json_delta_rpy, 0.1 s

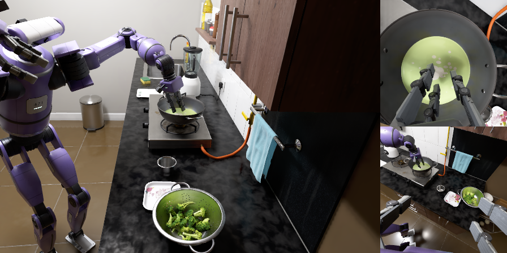R 449 -110 552, 29 72 -63, 90 -44 -8, 128. L 443 548 207, 23 25 -94, 97 -8 22, 32. Camera 1224 -440 777, -51 72 -48, 79 61 7

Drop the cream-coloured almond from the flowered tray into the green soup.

{"left": {"position": {"x": -0.1, "y": 0.0, "z": 2.9}, "grip": 0.31}}
